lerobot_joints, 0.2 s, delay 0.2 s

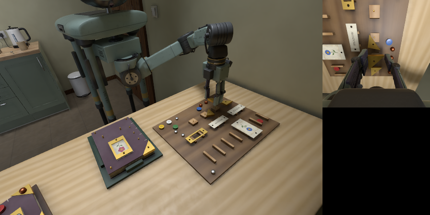R joints -69 108 71 99 -111 -105 59, 676 129 944, 0 0 -100, -100 9 0, 45. Torso joints 544. Base. Camera 1003 -375 1324, -66 48 -58, 64 76 -10
{"j1.pos": -69.0, "j2.pos": 107.9, "j3.pos": 70.8, "j4.pos": 99.2, "j5.pos": -111.4, "j6.pos": -105.1, "j7.pos": 59.2, "grip.pos": 37, "t1.pos": 544.4, "forward.pos": 0.0, "left.pos": 0.0, "turn_left.pos": 0.0}

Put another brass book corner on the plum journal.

{"j1.pos": -59.9, "j2.pos": 111.1, "j3.pos": 71.4, "j4.pos": 104.2, "j5.pos": -115.5, "j6.pos": -101.5, "j7.pos": 45.3, "grip.pos": 34, "t1.pos": 544.3, "forward.pos": -0.2, "left.pos": 0.0, "turn_left.pos": 0.0}
